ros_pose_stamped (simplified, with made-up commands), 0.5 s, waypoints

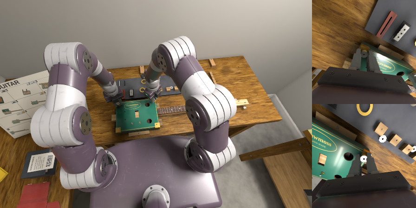R 429 -50 69, 0 0 -100, 66 -75 0, 20. L 429 165 68, -1 0 -100, 27 -96 0, 21. Base. Camera 7 -8 788, 47 -6 -88, -14 -99 0
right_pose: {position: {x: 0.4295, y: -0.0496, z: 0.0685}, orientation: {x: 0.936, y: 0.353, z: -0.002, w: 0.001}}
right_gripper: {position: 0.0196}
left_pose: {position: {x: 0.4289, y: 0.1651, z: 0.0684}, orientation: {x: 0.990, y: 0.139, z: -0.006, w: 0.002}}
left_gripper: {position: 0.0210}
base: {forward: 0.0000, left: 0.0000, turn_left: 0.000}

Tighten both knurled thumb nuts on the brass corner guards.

right_pose: {position: {x: 0.4293, y: -0.0499, z: 0.0681}, orientation: {x: 0.958, y: 0.285, z: 0.000, w: 0.002}}
right_gripper: {position: 0.0346}
left_pose: {position: {x: 0.4300, y: 0.1655, z: 0.0687}, orientation: {x: 0.998, y: 0.063, z: -0.003, w: 0.002}}
left_gripper: {position: 0.0360}
